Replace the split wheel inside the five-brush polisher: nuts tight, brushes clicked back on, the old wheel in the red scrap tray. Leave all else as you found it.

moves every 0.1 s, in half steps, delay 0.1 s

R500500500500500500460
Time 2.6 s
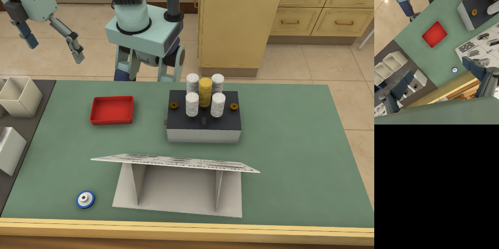C556 R413621384500600501592500461138e441548467

R518504500500498500460
R548512504498496501460
R578520505498492501460
R596522508500490500460
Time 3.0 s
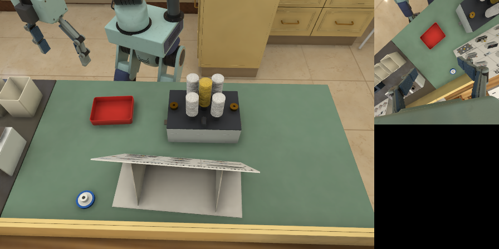C556 R420623384500600500593500463112e441548469

R603526507500490500460
R606526507499488498467
R607526509500488497500
R603526507502490499500
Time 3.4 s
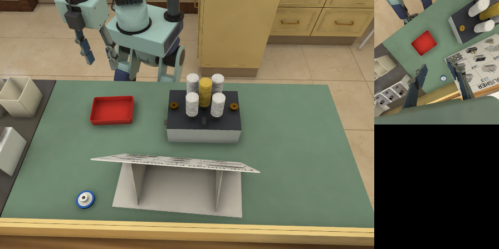C556 R443629386499600500596500471057e444547474

R605526506500490500500
R605526506499490498500
R604526509500488497500
R606526507500488497500
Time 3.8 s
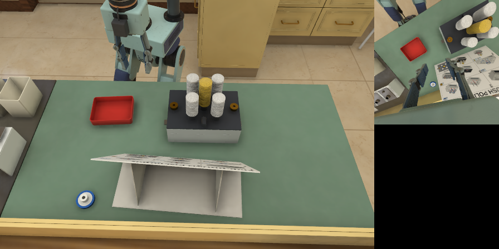C556 R466634388499600500598501479058e447547473

R606526507499490498500
R604524509499490498500
R604526509502488499500
R606528507502488499500
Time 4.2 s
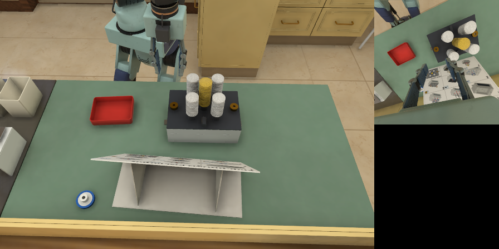C556 R486639390499600500599501486058e452548469

R602526506499490498500
R600524507499490498500
R576524506500492497500
R544526502
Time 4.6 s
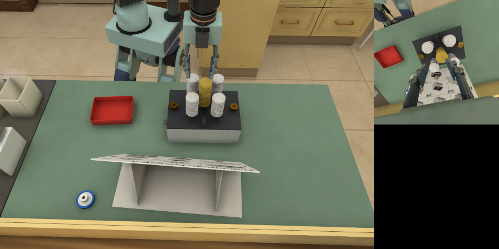C556 R512646392499600500600501495058e461552461

R516520500499498498500
R503510500
hold
hold
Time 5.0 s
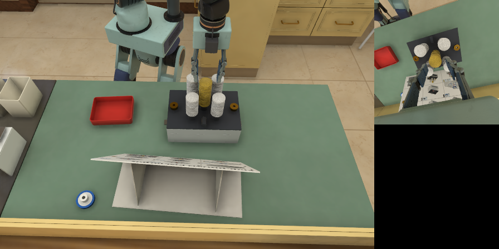C556 R515650392499600500600501496058e464553459

hold
hold
R497514505
R494528508
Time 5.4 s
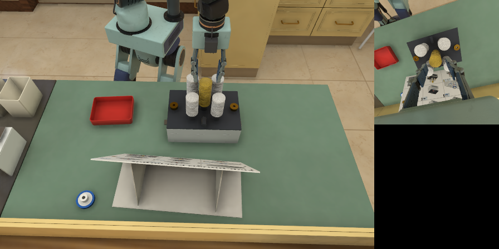C556 R515650392500600500600500496057e463553459

R494538505
R498544501
R500540500
R500530500
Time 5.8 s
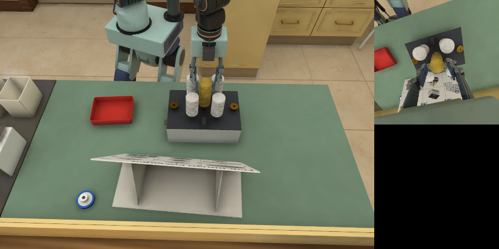C556 R514658393500600500600500496058e464554458

R500518500
R500510500
hold
hold
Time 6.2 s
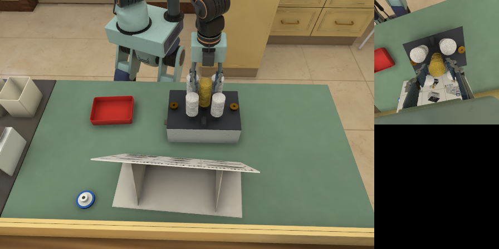C556 R514662393500600500600500496058e465555456

R500500500500500500470
hold
hold
hold
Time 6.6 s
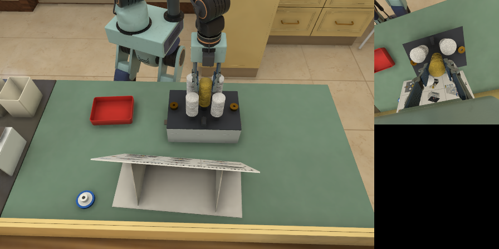C556 R514662393500600500600500496040e465555456

hold
hold
hold
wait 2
Re484502487
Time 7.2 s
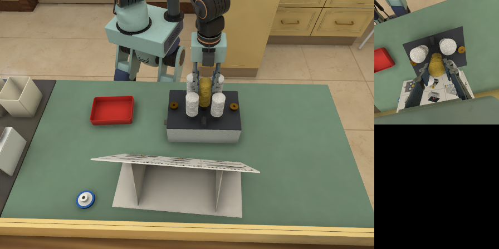C556 R514662393500600500600500496039e465555456

Re472502479
Re471504478
Re473504478
Re472506476
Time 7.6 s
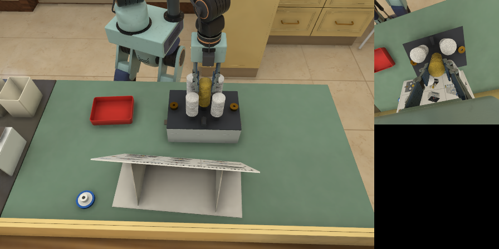C556 R514662393500600500600500496039e460555453

Re471508475
Re470508473
R499502498e468510472
Re467514470
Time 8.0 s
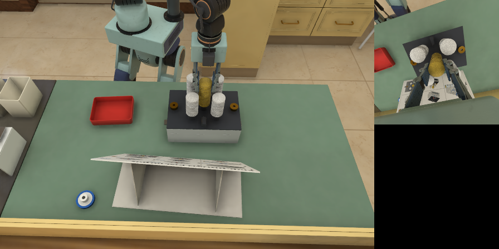C556 R514662393500600500600500497039e454557448

Re466516469
Re467518467
R498502501e466522466
Re466524463
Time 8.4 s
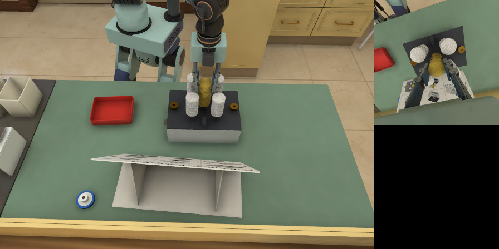C556 R514662393500600500600500497039e447560441

R498498501
R500494500e491506489
R500484500
R500472500
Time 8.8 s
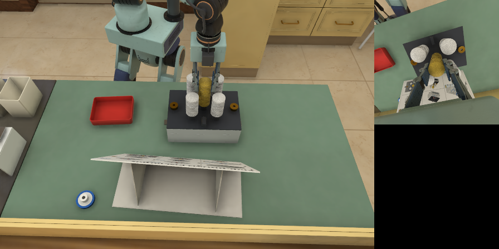C556 R514661393500600500600500497039e442563436

R500440500
R500406503
R500394503
R498396501e501488523
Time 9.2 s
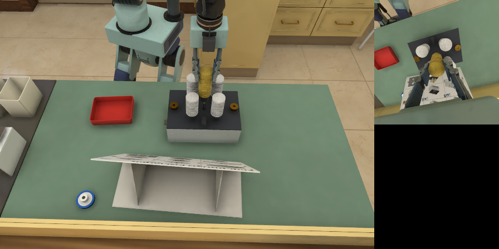C556 R514649393501600499600499497039e442560441

R487402506e495488525
R469412513e488480536
R444450524e469474550
R419498532e459470569
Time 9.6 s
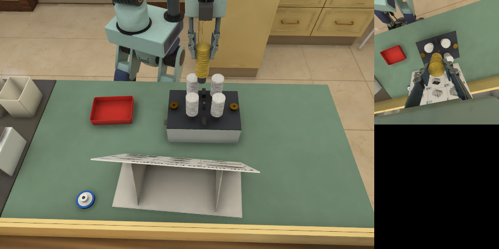C556 R510626395501600499600499497039e440556448

R411524534e465470582
R422526532
R431526530
R434528527e495486562
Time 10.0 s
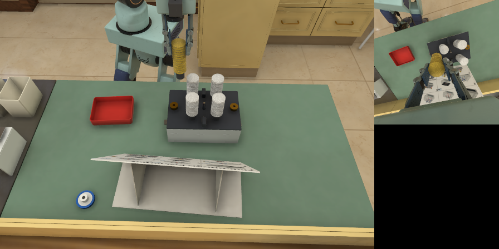C556 R492630402501600499600499497039e433549466

R437526525e469498534
R436530523
R438548523
R447572521
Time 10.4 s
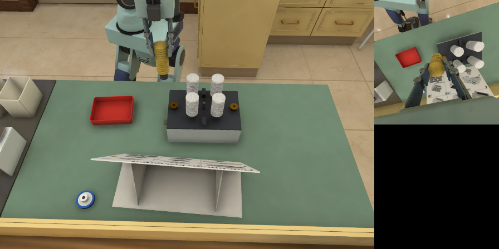C556 R478637407501600499600499497039e427548476

R469592513
R490600503
R502602499
R500604497e514508446
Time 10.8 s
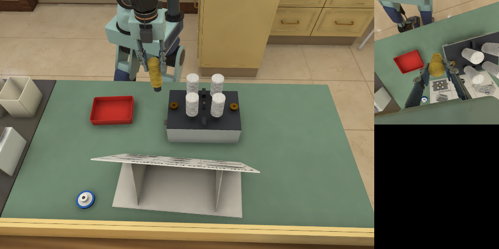C556 R472658410500600500600500496039e424549474

R499604496e491522427
R500602497e488528421
R502582499e494526434
R500560500e498522452
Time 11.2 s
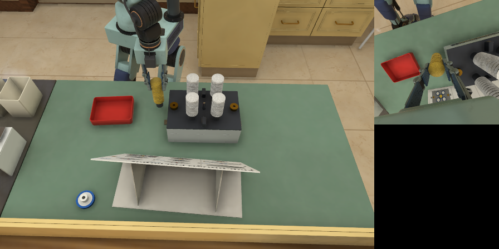C556 R472680410500600501600500497039e425553459

R499536498
R500516500
hold
hold
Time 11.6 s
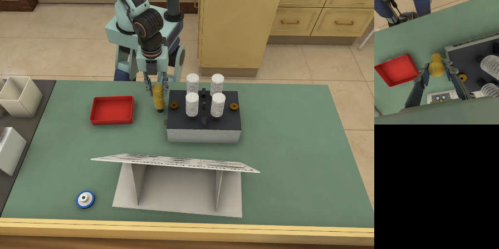C556 R472687410500600499600500497039e425556452

R500500500500500500500
hold
hold
hold
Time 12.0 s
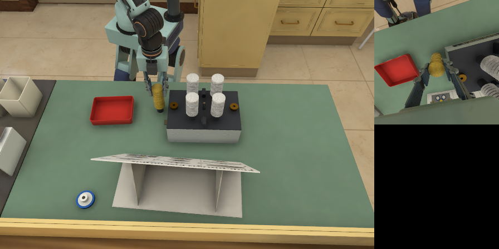C556 R472687410500600499600500497039e425555453

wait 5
R500500500500500500518
hold
hold
hold
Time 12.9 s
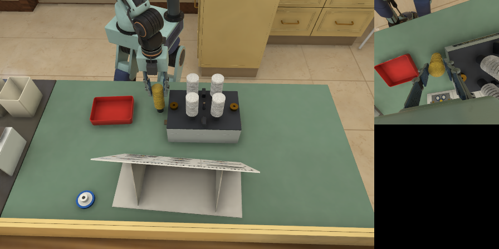C556 R472687410500600499600500497051e425555453

hold
hold
R500476500
R500448500
R500424500
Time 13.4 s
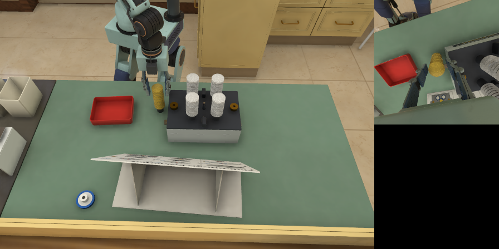C556 R472685410500600499600500497058e425555455

R502410499503500500500e510476568
R509404498e515480564
R520406499e520484554
R543418495e525490526
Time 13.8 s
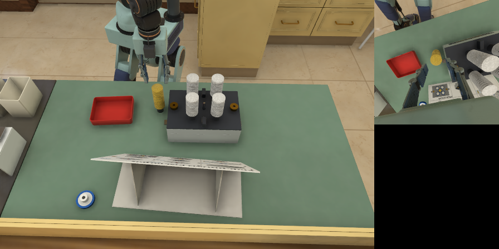C556 R473666409500600500600500497058e428549469

R566434489e523498493
R582446486e517504467
R588454486e510510450
R589466485e510516434
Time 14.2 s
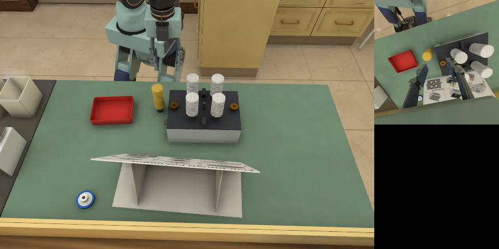C556 R486651407500600500600500497058e433548470

R584486484e513522429
R559530489e511522436
R529570494e506522448
R512582498e502518459
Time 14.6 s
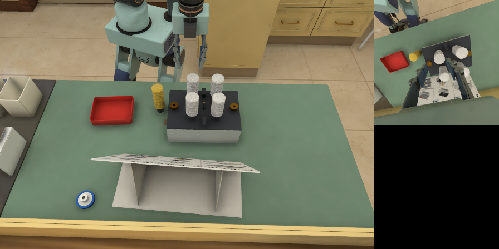C556 R502647405499600500600501497058e436553455

R504572499e500516469
R500556500e499512477
R498542501499500498500e500508484
R497526500
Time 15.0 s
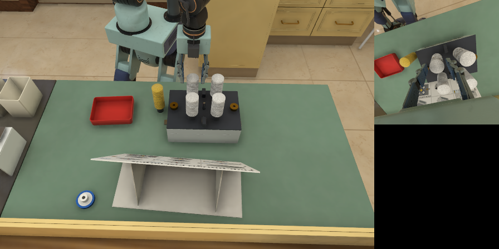C556 R504665404499600501600501497058e437557446

R500512500
R500504500
hold
hold
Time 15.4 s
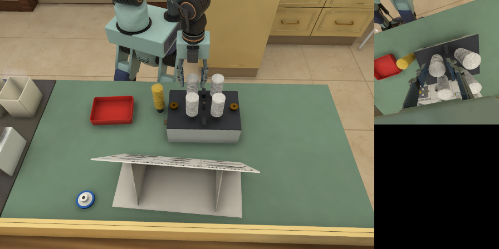C556 R504668404500600500600500497058e437558445

R500500500500500500470
hold
hold
hold
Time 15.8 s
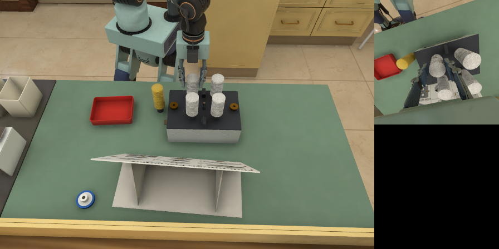C556 R504668404500600500600500496043e437558445

hold
hold
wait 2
R500496500
R500490500
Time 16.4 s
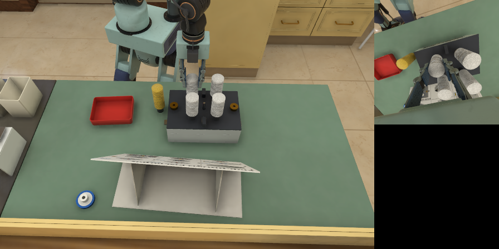C556 R504668404500600500600500496039e437558445

R500484500
R500472500
R500440500
R502414506
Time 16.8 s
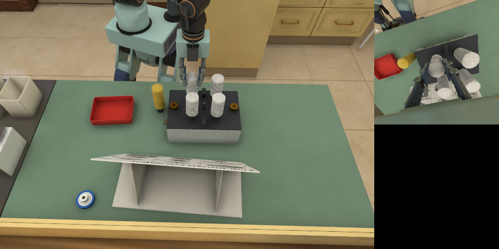C556 R504666404500600500600500497039e437557446

R515428530e502478546
R528460555e511482541
R537502568e519488529
R542536574e522494513
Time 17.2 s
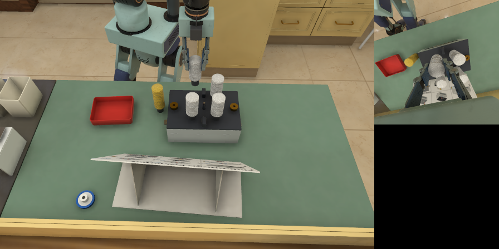C556 R507652410500600500600500496039e438552456

R536562564e522502492
R527576551e519510473
R515590530e519520455
R506596510e522526445
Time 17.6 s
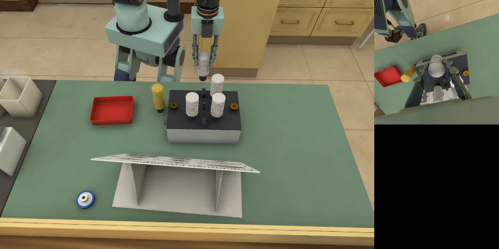C556 R514664424499600500600501496039e443553455

R501600502500500497500e523530441
R502598499e527532446
R500576500e526528460
R500554500
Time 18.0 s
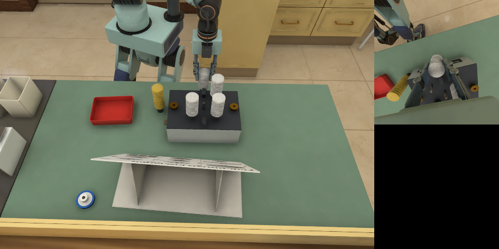C556 R515685426500600501600500496039e449559442

R499530498
R499516498
hold
R499504498
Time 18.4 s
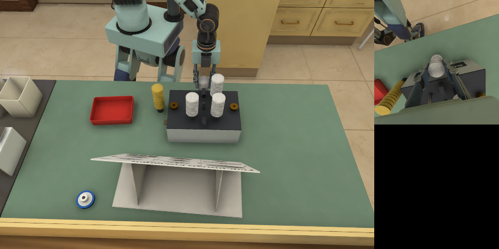C556 R515693426500600500600500497039e453563438

hold
hold
R500500500
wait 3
R500500500500500500518
hold
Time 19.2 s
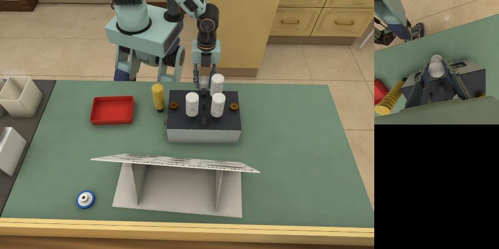C556 R515693426500600500600500497039e453562438

hold
hold
hold
hold
R499474498
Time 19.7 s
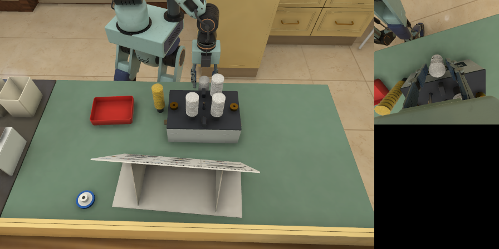C556 R515693426500600500600500497058e453562438

R499446498
R498422501
R501408502
R501402502e471470553
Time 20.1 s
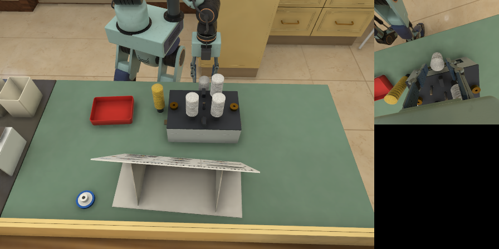C556 R515683426500600500600500496058e449558445

R502402499e474476550
R506404485e484482540
R512410471e491492518
R522424452
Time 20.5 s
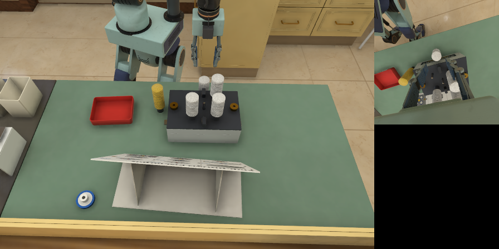C556 R515664425500600499600500496058e443552456

R531438434
R534454422
R534474422
R524522445
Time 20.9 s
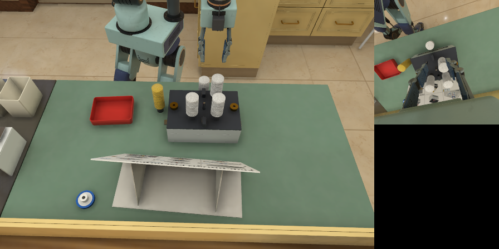C556 R522647411500600500600500497058e445555449

R512568471
R504582489e506524464
R500574497
R500558500
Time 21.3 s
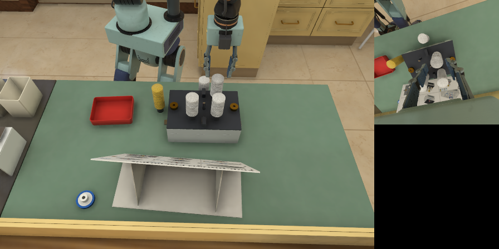C556 R525658403500600500600500497058e449562438

R501544502
R500528500
R499512498
hold
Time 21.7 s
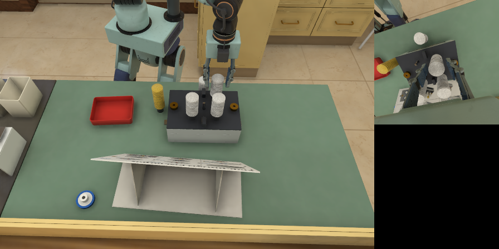C556 R525668404500600500600500497058e450564435

hold
R500500500500500500470
hold
hold
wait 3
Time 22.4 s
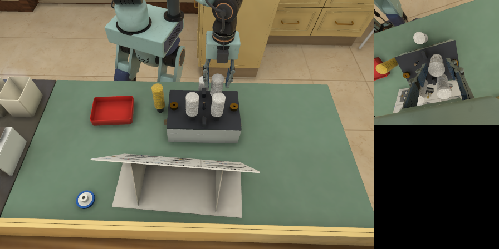C556 R525668404500600500600500497057e450564435

hold
hold
hold
hold
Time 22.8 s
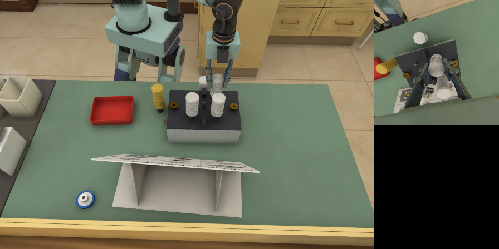C556 R525668404500600500600500497040e450564435

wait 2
R500496500
R500490500
R500484500
R500474500
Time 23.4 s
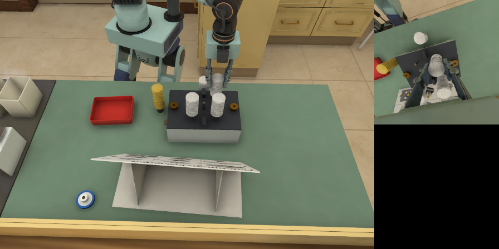C556 R525668403500600500600500497039e450564435

R501442502
R504416505e491480526
R515426527
R529462549
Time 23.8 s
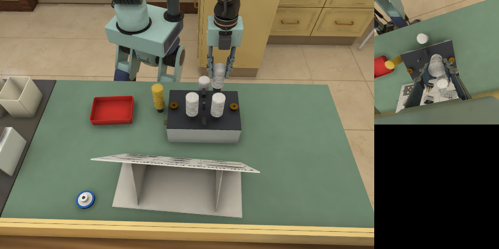C556 R526654404501600499600499497039e449561439

R540504566
R541540570
R537562563
R531574552e529518481
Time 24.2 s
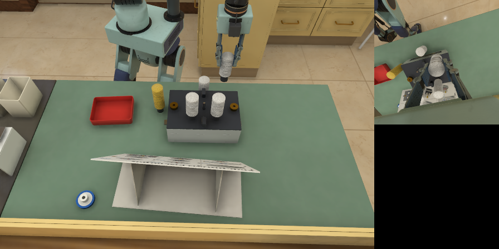C556 R533656417499600500600501497039e454559443

R520586533e527526470
R509596514
R503598503
R500594500
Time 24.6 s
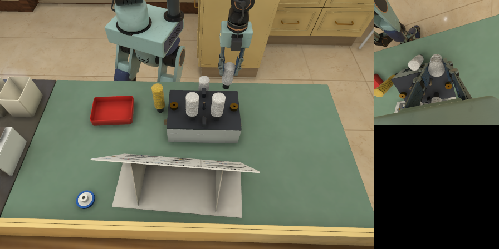C556 R538677425499600500600501497039e461564437

R500576500
R500554500
R500530500
R499514498
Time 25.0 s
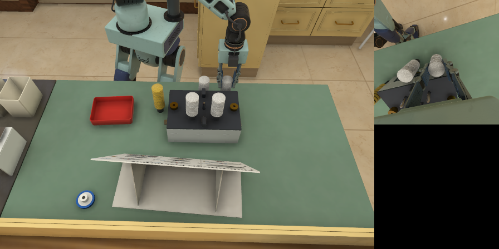C556 R538692425500600500600500497039e466570432

hold
hold
R500500500
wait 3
R500500500500500500518
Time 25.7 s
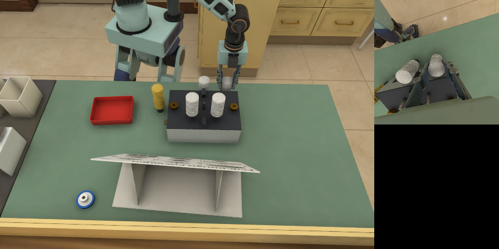C556 R538693425500600500600500497039e467571432

hold
hold
hold
hold
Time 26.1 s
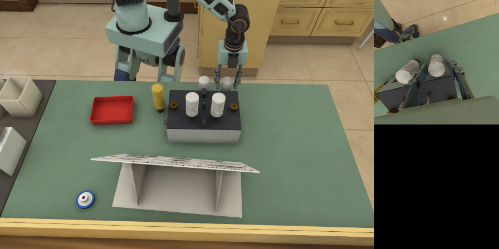C556 R538693425500600500600500497058e467571432

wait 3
R500474500
R500446500
R498420501
R499406498
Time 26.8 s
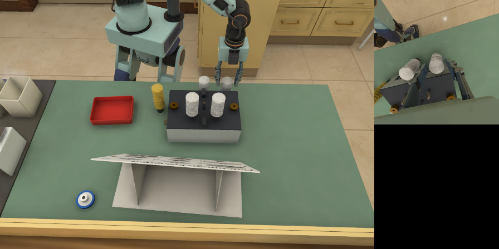C556 R538687425500600500600500497058e465568434

R494404487e467472526
R490410472e467480517
R482424447e471490506
R477438430
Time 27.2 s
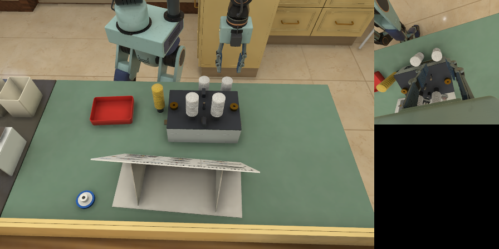C556 R537667422500600500600500497058e458561440

R474448420
R473452415
R472452414
R472454414
